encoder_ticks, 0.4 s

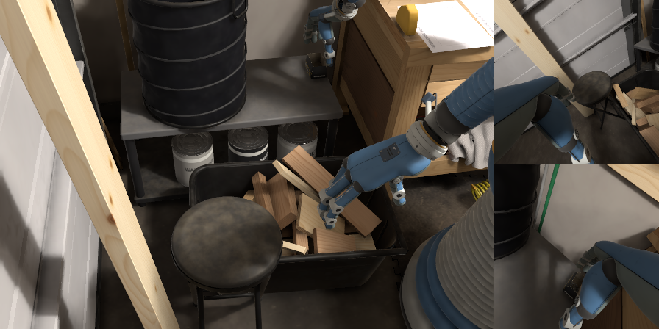R joints 106 34 -34 90 -8 13 51, 436 -871 171, 0 2 -100, 21 -98 -2, 142, tips 27 -9 198, 37 159 200, 7 159 200, -22 160 194. L joints 130 -4 34 120 57 43 -44, 582 36 343, 0 0 -100, -100 0 0, 154, tips 26 17 196, 37 -167 198, 7 -168 200, -22 -169 194. Torso joints 143. Camera 991 822 1318, -11 -69 -71, -99 16 0
3254,2431,1663,3072,1959,2197,2631,142,27,-9,198,37,159,200,7,159,200,-22,160,194,3529,2001,2438,3412,2701,2534,1551,154,26,17,196,37,-167,198,7,-168,200,-22,-169,194,143

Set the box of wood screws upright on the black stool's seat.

3125,2473,1687,2922,2056,2100,2680,142,27,-9,198,37,159,200,7,158,199,-22,159,194,3533,2010,2437,3431,2691,2539,1560,154,26,17,196,37,-167,198,7,-168,200,-22,-169,194,143
